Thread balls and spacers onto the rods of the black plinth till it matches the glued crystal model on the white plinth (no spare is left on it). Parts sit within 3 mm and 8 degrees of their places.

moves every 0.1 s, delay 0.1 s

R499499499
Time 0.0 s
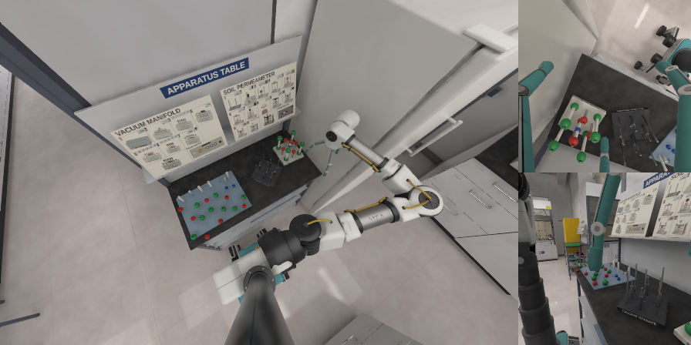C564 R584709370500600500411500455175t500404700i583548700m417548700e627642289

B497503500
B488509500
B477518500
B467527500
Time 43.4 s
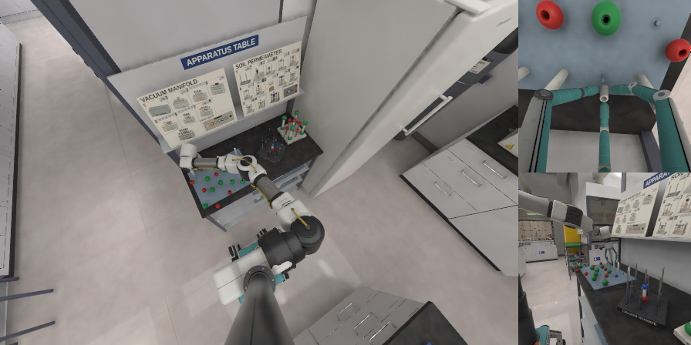C564 R393770390489597519401490491023t500482700i516509699m484509699e485681340

Rt500505500i496497500m504498500
Rt500505500
Rt500505500i496498500m504498500
Rt500501500i496498500m504498500
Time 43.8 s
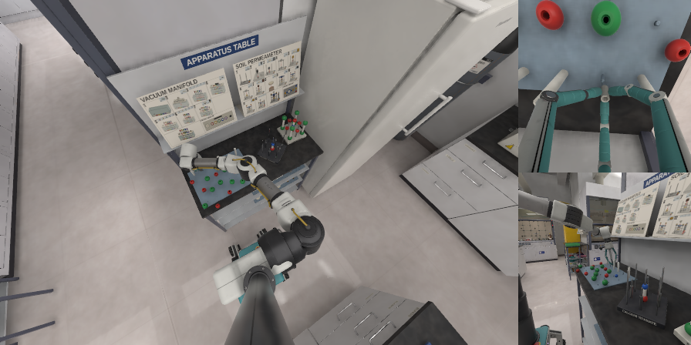C564 R393770390489597519401490491012t500489700i511507699m488507699e485681340

Rt500503498i496497498m504497498
Rt500508497i490494496m510494496
Rt500513495i485491493m515492493
Rm515492494
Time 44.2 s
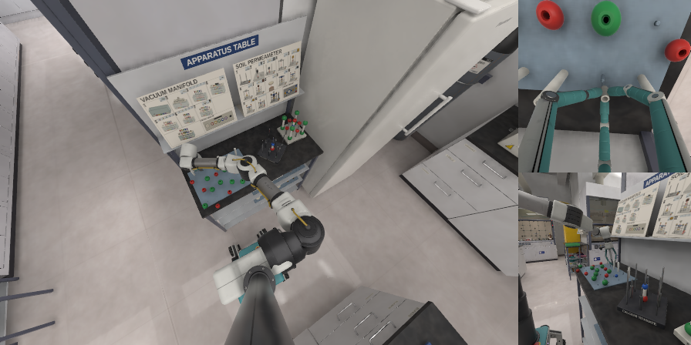C564 R393770390489597519401490491009t500490699i510506699m490506699e485681340

R500497498m515491494
R500489498
R500478499
R502467499
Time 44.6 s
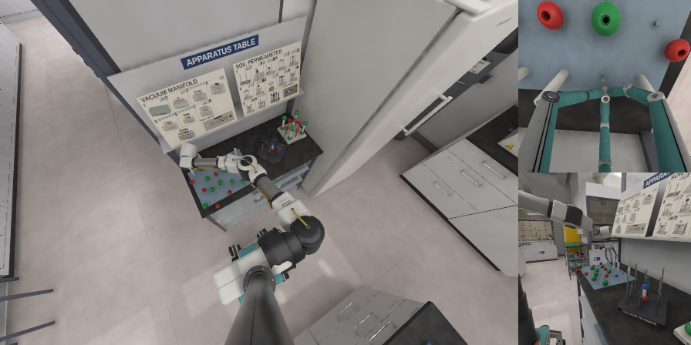C564 R393768390489597519401490491008t500491699i509505699m490506699e486680341

R505462498
R510460498
R517459497499500499500e521480516
R530459497498500499500e533478522
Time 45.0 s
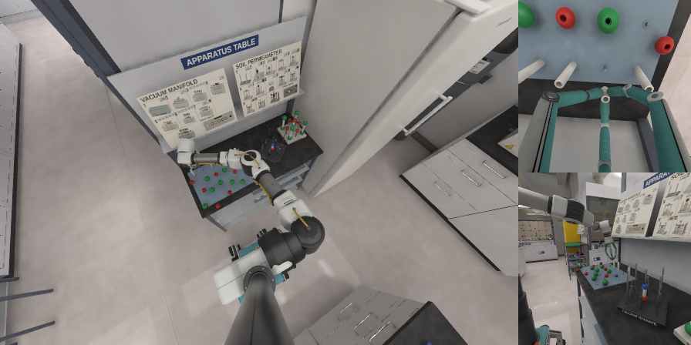C564 R395755390489597520401490491008t500491699i509505699m490506699e492674347

R541458496498500499500i486493494m515490493
R551462496497500499500
R557465496497500498500
R560468498497500498500
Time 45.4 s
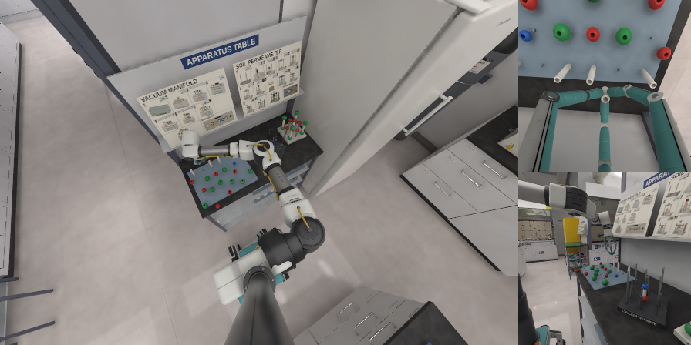C564 R410741389489598518401491491008t500491699i509505699m490506699e511667356

R562471500497500498500
R563474504497500498500e558488509
R563476508497500498500e555486506
R563479512
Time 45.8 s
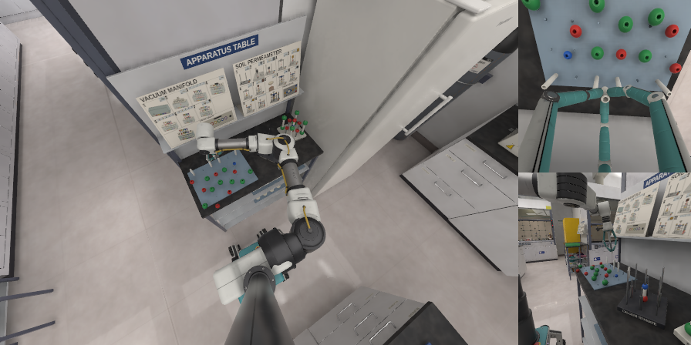C564 R429732389490598515401492491008t500491699i509505699m490506699e526664359

R563483514497500498500
R563486517
R562488520498500498500
R561492523498500498500e545493493
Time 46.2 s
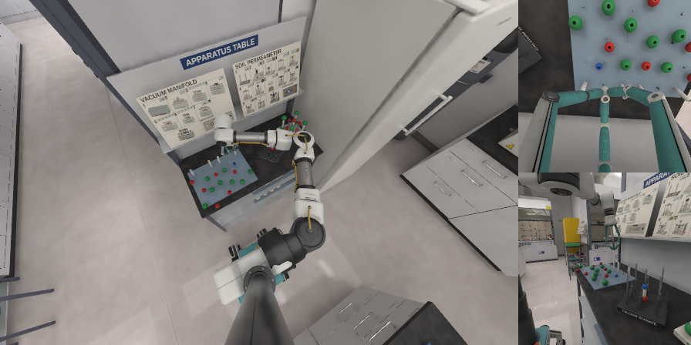C564 R452726395492599513401493491008t500491699i509505699m490506699e546661359

R561494526
R561496528498500498500
R560498529
R560499530
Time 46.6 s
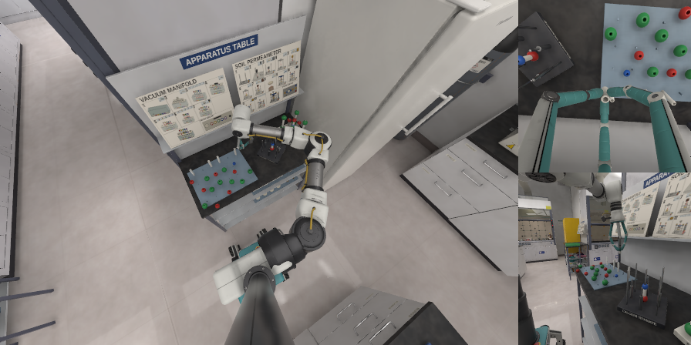C564 R474724404493599511401494491008t500491699i509505699m490506699e561658356

R560499530499501498500
R560499530e527497489
R559498529499500498500e523496490
R558498529499500499500e520497491
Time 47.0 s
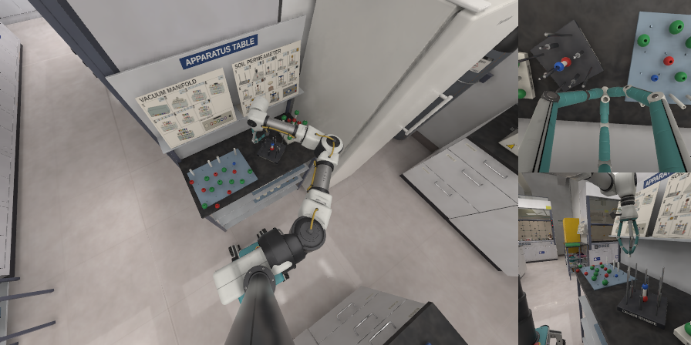C564 R498724417495599509400496492008t500491699i509505699m490506699e574658352

R555499526499500499500e515500493
R544501521e511499495
R532502515500500499500e506500497
R517503507
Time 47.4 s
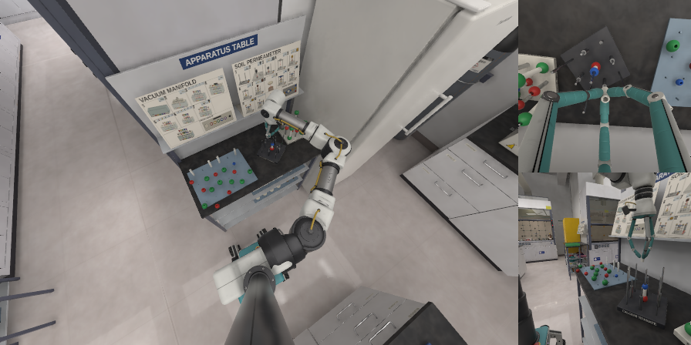C564 R516725426496600507400496492008t500491699i509505699m490506699e578657349

Rt500510496m516492493
hold
hold
R500503498500500502500
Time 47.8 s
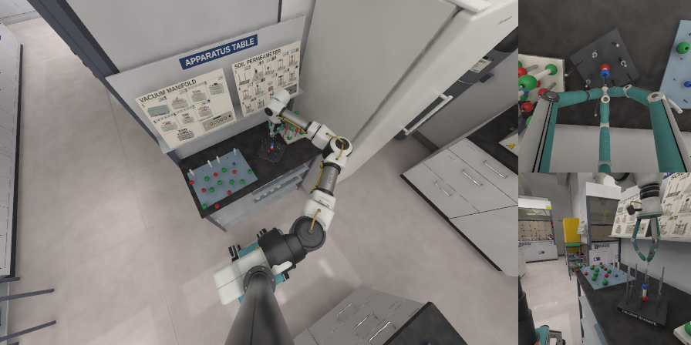C564 R519726428496600507400497492008t500491698i509505699m490506699e579658349

R501507498500500503500
R502511497501500504500
R501511497501500503500
R500511498
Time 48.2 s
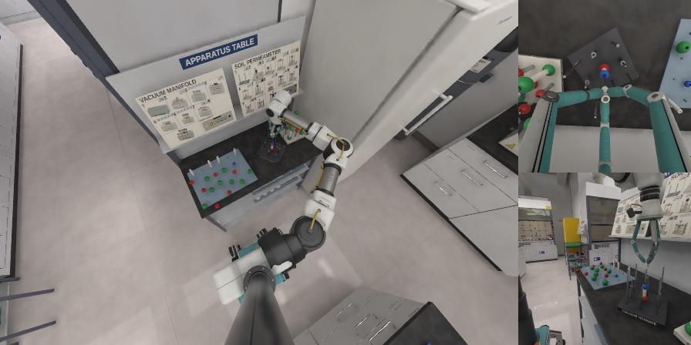C564 R519728427493600507401494492008t500491698i509505699m490506699e580659348

R499511498500500501500
R500517498
R500524498t500509497i485494494m515490493
R500530498
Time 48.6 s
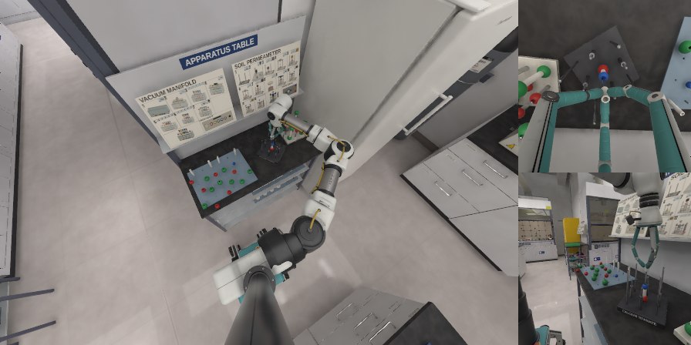C564 R519733427491599507401492492008t500491698i509505699m490506699e581661348

R499531499
R499525499
R499517498i487492494m517492493
R499508498
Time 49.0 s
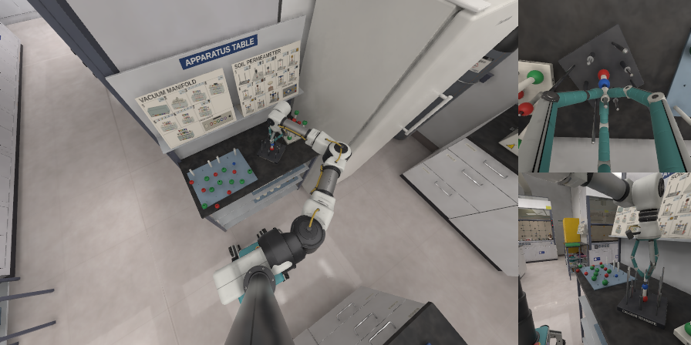C564 R519745427491599507401492492008t500491699i508506699m489505699e581665347

hold
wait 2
Rt500505499i493496498m508496497
R500498499t500501500i500500501m500500501
R500497499t500499500i501501500m499500500
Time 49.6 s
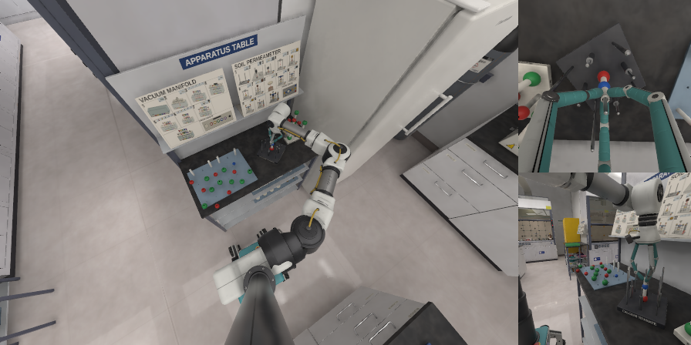C564 R519746427491599508401492492009t500491699i509506699m489506699e580666348

R500495499t500499500i501501500m499501500
R499487498t500498499i501501499m499501499
R499476498t500497499i502501499m498501499
R499462497t500490500i507504500m493504500e501486501
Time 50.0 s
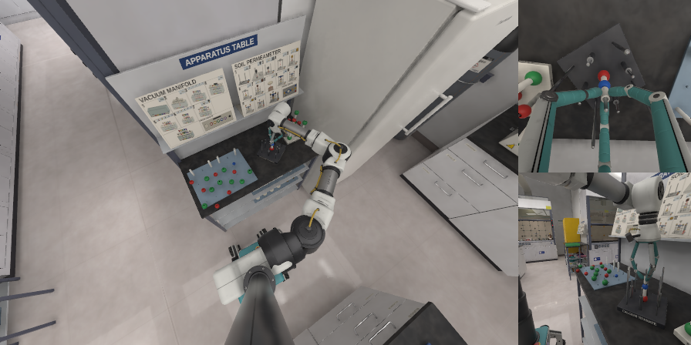C564 R519744427491599507401492492013t500488698i511507699m487507699e581665347

R498454494t500485501i513506501m488507501e502484500
R489460479499500499500t500484501i514507501m487508501e505486498
R479476461e509491496
R471493449498500498500t500495500i505503500e509498495
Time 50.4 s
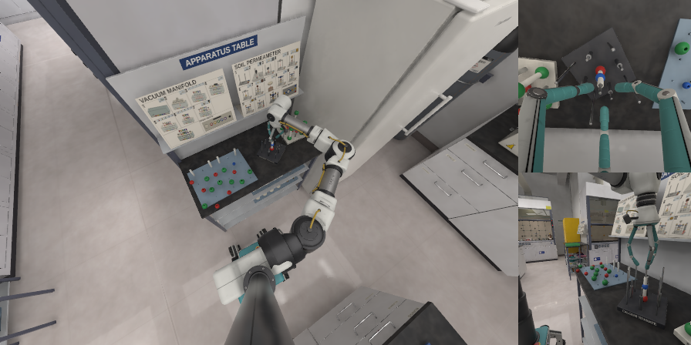C564 R517731423492599507401492492045t500471699i524514700m475514700e582660347

R467504445497500497500
R465512446497500497500
R462519448497500497500
R461526453497500498500
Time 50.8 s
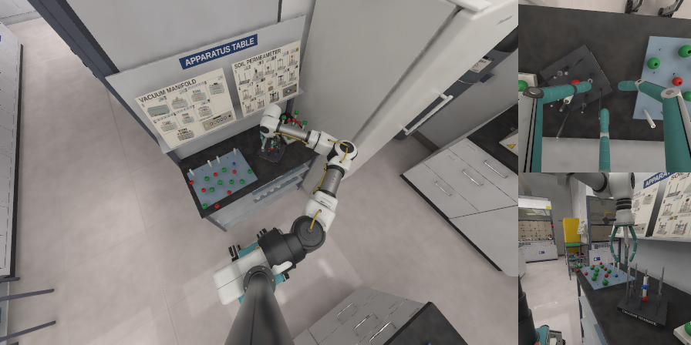C564 R506732405495600505400495492051t500468699i527516700m472516700e584660346

R460532458497500498500
R460539465497500498500
R460543471498500498500e472519511
R462545476498500498500e471519510
